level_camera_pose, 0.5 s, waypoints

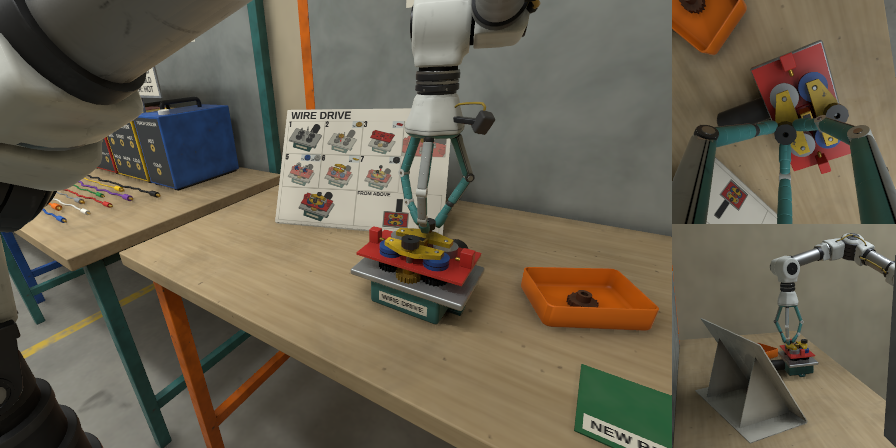R 141 255 535, 0 100 0, -100 0 -7, 22, tips 0 -16 199, 16 9 199, -14 10 199. Base. Camera 1205, -2 42 90, 100 5 0
R535564384500600500400500493022t500500500i500500500m500500500 B500500500

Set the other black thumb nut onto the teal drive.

R535564383500600500465500594007t500512496i482491493m517489493
